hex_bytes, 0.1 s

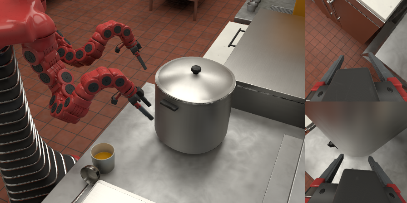R -3 1087 1290, 58 81 9, 12 3 -99, 80. L -45 1164 1788, 42 90 4, 30 -10 -95, 80. Camera 1227, 1 63 78, 100 -1 0

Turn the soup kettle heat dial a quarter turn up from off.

7DD80083C7F57EA7EF00C800800800800800800000
